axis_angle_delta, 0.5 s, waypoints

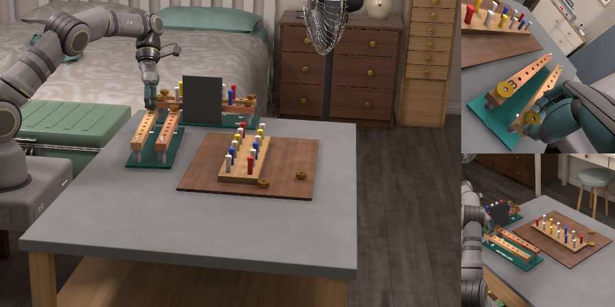R 349 337 80, 2 1 -100, 15 -99 0, 18, tips 12 24 104, 18 55 105, 3 54 104. Base. Camera 834 -1588 662, -13 93 -34, 99 15 2

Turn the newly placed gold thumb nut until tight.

position: 0.0 0.0 0.0; rotation: -0.01 0.01 1.00 30.7; gripper: 2.0; thumb: 0.0 -0.1 0.0; index: 0.0 0.1 0.0; middle: 0.0 0.2 0.0
base: 0.0 0.1 0.0
